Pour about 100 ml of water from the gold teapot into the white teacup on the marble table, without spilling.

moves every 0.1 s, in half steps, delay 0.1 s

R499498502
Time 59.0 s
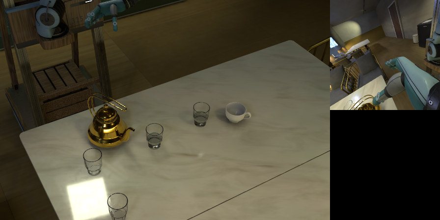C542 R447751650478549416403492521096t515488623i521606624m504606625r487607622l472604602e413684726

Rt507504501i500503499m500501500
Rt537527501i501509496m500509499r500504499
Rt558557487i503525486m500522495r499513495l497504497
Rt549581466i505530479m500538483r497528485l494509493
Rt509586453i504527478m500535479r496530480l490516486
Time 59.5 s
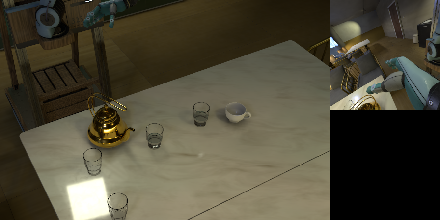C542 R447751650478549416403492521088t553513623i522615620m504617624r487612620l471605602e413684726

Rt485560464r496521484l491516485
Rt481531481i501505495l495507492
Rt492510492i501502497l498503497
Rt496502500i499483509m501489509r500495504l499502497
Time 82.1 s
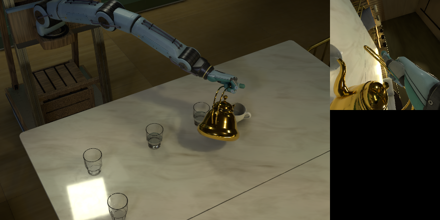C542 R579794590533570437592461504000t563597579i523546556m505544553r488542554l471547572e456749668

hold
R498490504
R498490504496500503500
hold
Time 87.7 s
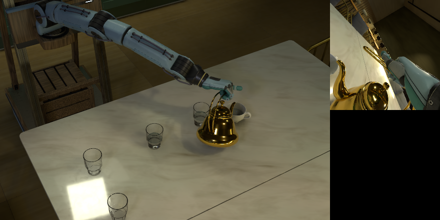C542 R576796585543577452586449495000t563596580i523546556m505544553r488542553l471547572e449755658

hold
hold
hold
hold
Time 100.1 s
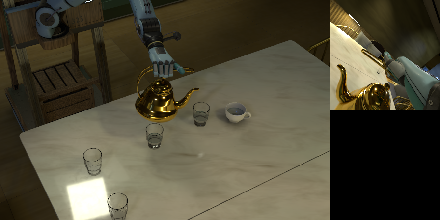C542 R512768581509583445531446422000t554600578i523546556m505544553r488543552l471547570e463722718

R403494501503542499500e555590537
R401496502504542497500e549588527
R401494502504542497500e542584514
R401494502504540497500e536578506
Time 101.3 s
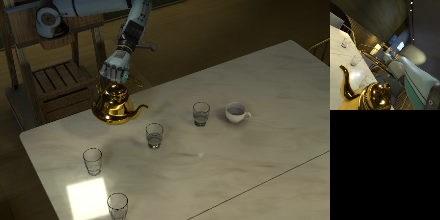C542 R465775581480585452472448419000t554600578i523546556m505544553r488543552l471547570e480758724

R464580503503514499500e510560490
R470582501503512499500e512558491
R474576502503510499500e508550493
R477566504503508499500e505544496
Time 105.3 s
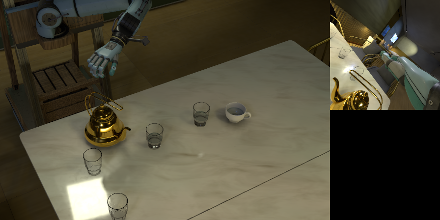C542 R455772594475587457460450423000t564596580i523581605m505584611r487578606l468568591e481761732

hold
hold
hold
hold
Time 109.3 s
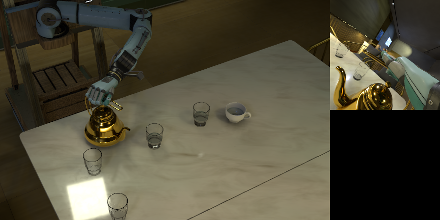C542 R450804583475578442457438435000t561597579i523550572m505551574r488548570l471552578e483791727

Rt494503499i500500498m500500498
hold
Ri500500498m500500498r500500498
Rt498501500m500500498
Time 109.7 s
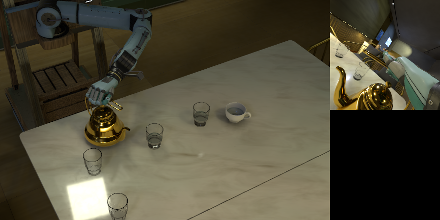C542 R450805583475578442457438435000t556599578i523551571m505551573r488548569l471551576e483791727

Ri500500498
Rm500500498r500500498
hold
Ri500500499
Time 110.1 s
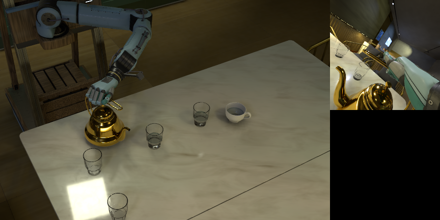C542 R450805583475578442457438435000t554600578i523551569m505551570r488548567l471551576e483791727

R501494503m500500498r500500499
Ri500500498r500500499
Rr500500499
Rm500500498r500500499
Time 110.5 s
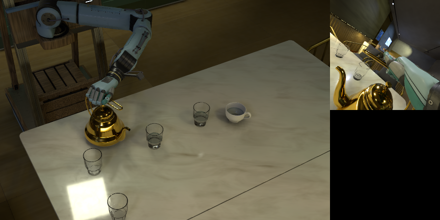C542 R450805583475578442457438435000t554600578i523550569m505551568r488548565l471551576e483791727

Rr500500499
Ri500500498r500500499l500499499
Rm500500498r500500499
Rr500500499
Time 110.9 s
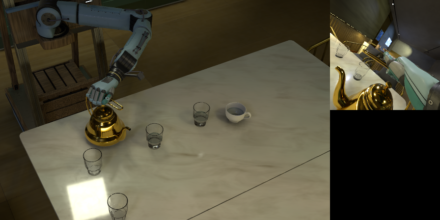C542 R450805583475577442457437435000t554600578i522550568m505551566r488548564l471551576e483792727

R498490504r500500499
R499484502m500500498r500500499
R501474503500498500500i500500498r500500499
R505460503r500500499
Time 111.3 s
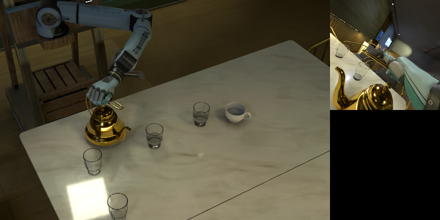C542 R450804583475577442457437435000t554600578i522549569m505550565r488548563l471550576e483791727

R510448503501496498500m500500498r500500499
R516430504501494498500r500500499
R519418503502492496500r500500499l500499499e501438503
R521408503503492499500i500500498m500500498e499430502
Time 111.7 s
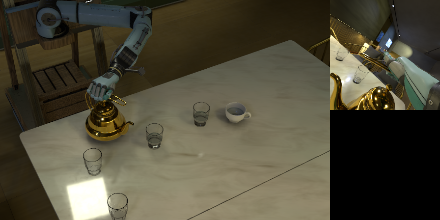C542 R452798583476577441458437435000t554600578i522548567m505549563r488547562l471550576e483786728

R524404502503490499500r500500499
R530400503503488499500r500500499
R541406504503484499500i501500498m500500498
R551416503502480501500r500500499
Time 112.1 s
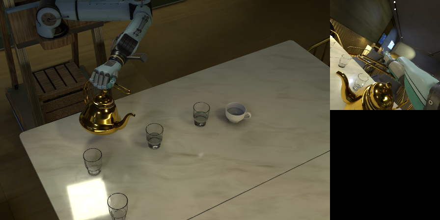C542 R456783583480578440462438432000t554600578i522547566m505548562r488547561l471549575e483774728

R560428503502476501500i500500498
R571442503501472503500i500500498m500500498r500500499
R582454504502468501500r500500499
R594468504502464501500i500500498l500500499
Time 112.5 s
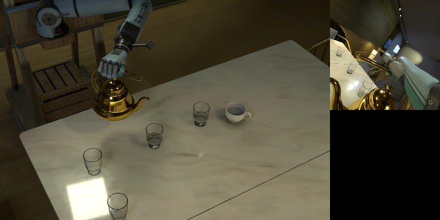C542 R466771583487578438472438427000t554600578i523546565m505548561r488547560l471549575e480760731

R600478505502460501500m500500498r500500499
R607486504503456504500i500500498
R612490507503454504500r500500499
R614492508501454503500m500501498r500500499
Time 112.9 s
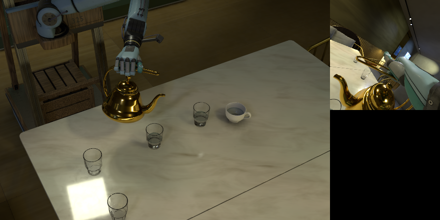C542 R483768583499578437490438422000t554600578i523545564m505547559r488546559l471549574e475743732

R613492510501454503500i500501498l500500499
R610490508501454503500r500500499l500500498
R608488507500454504500i500500498m500501498
R611486506500454504500r500500499
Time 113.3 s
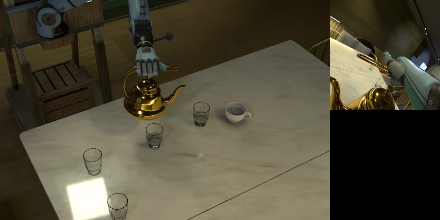C542 R504769584514578439512438422000t554600578i523545562m505546558r488546559l471548573e464723725

R610488508501454503500r500500499l500500499
R610488508501454503500i500500498m500501498
R605488508500454504500r500500499
R601488508499456506500l500500499
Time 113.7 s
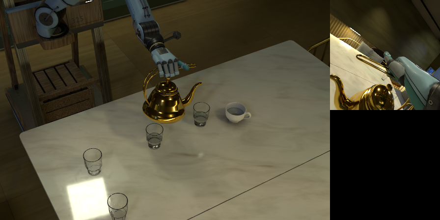C542 R526768585529578445536438430000t554600578i523545560m505546557r488545558l471548573e451711706

R595492507499458506500i500500498m500501498r500500499
R590494506498458508500
R587496504495460509500r500500499l500500499
R583496503494462511500i500500498m500501498
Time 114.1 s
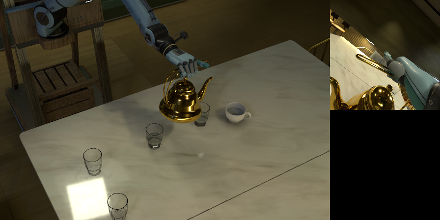C542 R541768586537579451552439440000t554600578i522544559m505546556r488545557l471548573e446712693

R580498501492462510500r500500499
R577500501491464511500l500500499
R573500499491464511500i500501499m500501498r500500499
R571498500490466510500
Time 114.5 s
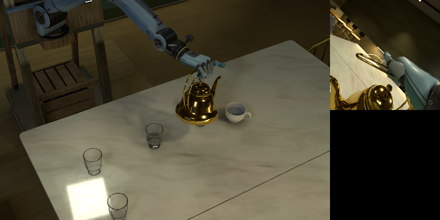C542 R556770586543579456567440456000t554600578i522544557m505545555r488545557l471547573e442719677

R563498498491468509500r500500499
R554498498492474507500i500501499m500501498l500500498
R543496496493478505500r500500499
R534496496494482506500
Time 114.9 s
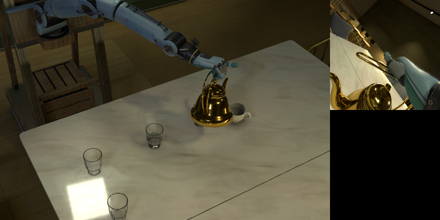C542 R568770586546579460577441473000t554600578i522545557m505545554r488544556l472547573e441734662

R523496496495486504500r500500499l499500498
R514496499i500501499
R506494501499494502500
Rr500500499
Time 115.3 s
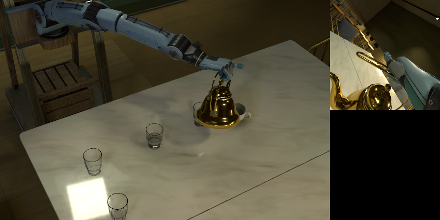C542 R573771585548579461580442482000t554600578i522545556m505544553r488544555l471546572e444746657

hold
hold
Rr500500499l500500498
hold
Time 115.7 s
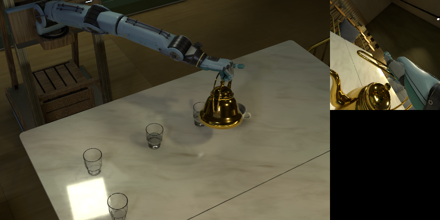C542 R574771585549579462580442483000t554600578i522546556m505544553r488544555l471546572e444748657

hold
Rr500501499l500500499
hold
hold
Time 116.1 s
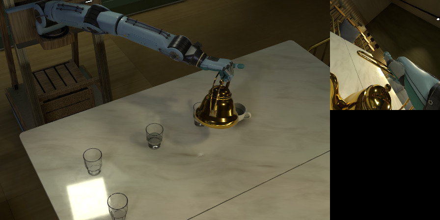C542 R574771585549579462580442483000t554600578i522546556m505544553r488544554l472545572e444747657

Rl499500498
hold
hold
hold
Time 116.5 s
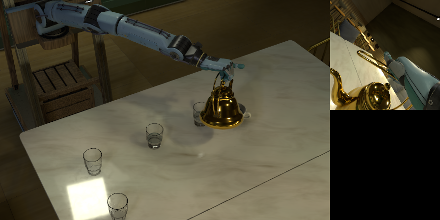C542 R574771585549579462580442483000t554600578i522546556m505544553r488544554l472544571e444748657

Rl500500498
Rr500500499
hold
Rl499500498
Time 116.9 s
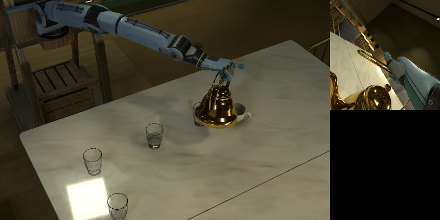C542 R574771585549579462580442483000t554600578i522546556m505544553r488544554l472544571e444747657

Rr500501499
hold
hold
R500504504496502503500
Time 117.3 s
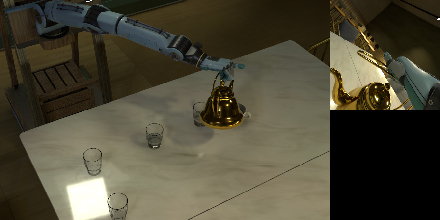C542 R574771585549579462580442483000t554600578i522546556m505544553r488544554l472543570e444748657

R504516505493506505500
R510536508489508508500l500500498
R516550509486510508500
R518562508484512509500r499501499
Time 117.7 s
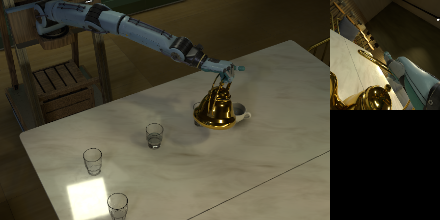C542 R575774586547578459580443483000t554600578i522546556m505544553r488544554l472543570e446747659

R520564509484512509500
R520564509484512509500l499500498
R520560509484512509500
R518550510486510508500
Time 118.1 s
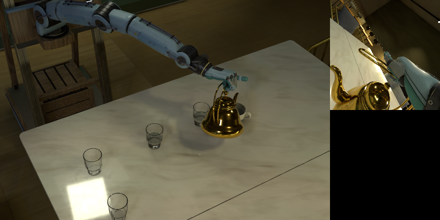C542 R578787586541576450581444482000t554600578i522546556m505544553r487544553l472543570e454750666

R514532508487508507500t501499500r500501498
R506514506493506505500t502499500l499500498
R503502504t504498501
Rt506498501
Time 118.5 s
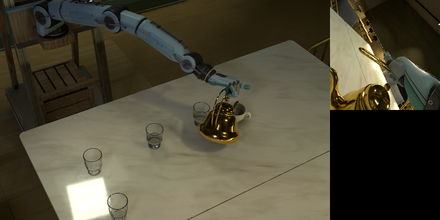C542 R581795587536574443582445481000t555600578i522546556m505544553r487543553l472542570e462755673

R496494503497500505500t506497501r500501498
Rt506497501
Rt505497501
R496490503
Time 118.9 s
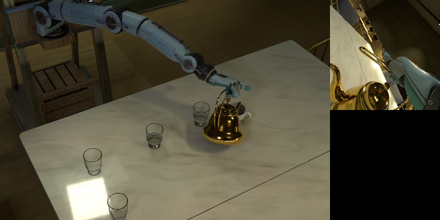C542 R582796587535574442582446481000t562597579i522546555m505544553r487543552l473542570e462756674

R496490503498500504500
Rl499500498
Rt501500500
R498492504498500504500
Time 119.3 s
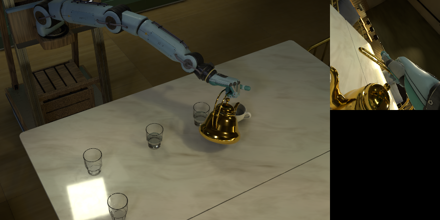C542 R581795587535574442583447482000t564596580i522546555m505544553r487543552l473541570e462756674

Rl499500498
hold
hold
R495490509494500506500
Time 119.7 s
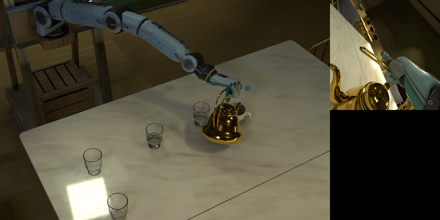C542 R582795587534574442583447482000t564596579i522546555m505544553r487543552l473541569e462757674

R493488512489500508500l499500498
R493486517485500510500r500501498
R491484516485500510500
R493486517485500510500l499500497
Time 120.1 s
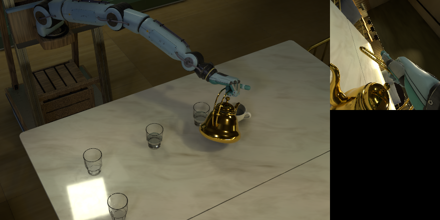C542 R581795588533572438584448484000t564596579i522546555m505544553r487543551l473540569e464754677

R492486514485502510500
R493488517484502512500
R494488515484500512500
hold
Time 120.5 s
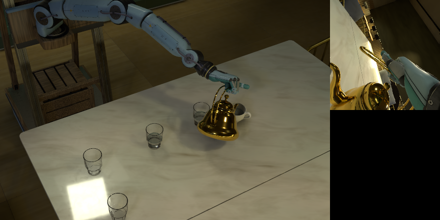C542 R580794590529568433586451488000t564596579i522546555m505544553r488543551l473540568e466752683

R496488507
hold
hold
hold
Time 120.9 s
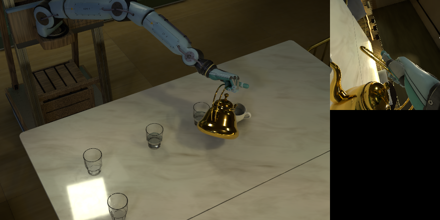C542 R580793591528566430588453490000t564596579i522546555m505544553r488543551l473540568e467751686

hold
hold
R498492504496500503500
hold
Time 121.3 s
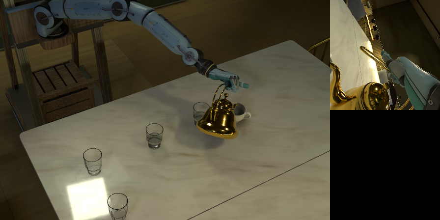C542 R580793591528566430588453490000t564596579i522546555m505544553r488543551l473540568e467751686

hold
hold
hold
R491498495505500498500
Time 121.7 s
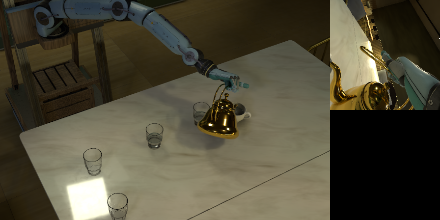C542 R580793591528566430588453490000t564596579i522546555m505544553r488543551l473540568e468751686

R485504485515500494500
R482506479519500490500
R482502479519500490500
R485500482519500490500
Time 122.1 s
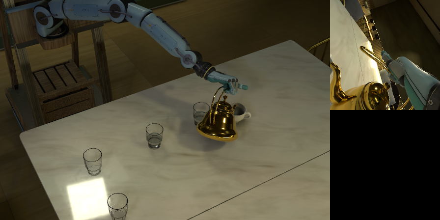C542 R579795588530569435586450487000t564596579i522546555m505544553r488543551l473540568e465751682

R486500483519500490500
R488498489515500494500
hold
hold
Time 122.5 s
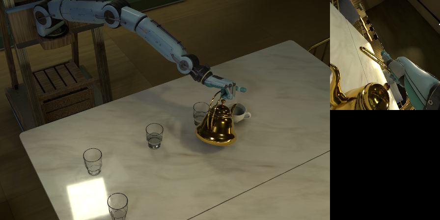C542 R577797586535574443582446481000t564596579i522546555m505544553r488543551l473540568e461751674

hold
hold
hold
hold
